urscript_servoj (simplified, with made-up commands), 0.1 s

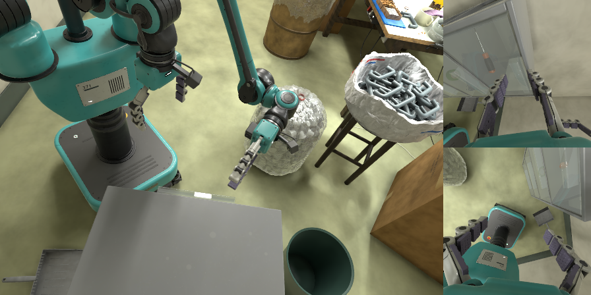R joints -23 16 121 0 90 10, 471 6 276, 0 0 -100, 21 -98 0, 116. L joints 13 62 146 77 86 1, 686 76 198, 29 -93 -22, 7 -21 98, 46. Torso joints 81. Camera 858 -216 770, -37 45 -81, 63 76 14
right: servoj([-0.3956, 0.2732, 2.1170, 0.0009, 1.5691, 0.1827])
right: rq_move(0)
left: servoj([0.2275, 1.0782, 2.5520, 1.3465, 1.4932, 0.0170])
left: rq_move(154)
set_torso([0.081])

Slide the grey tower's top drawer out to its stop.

left: servoj([0.2244, 1.0917, 2.5575, 1.3568, 1.4886, 0.0193])
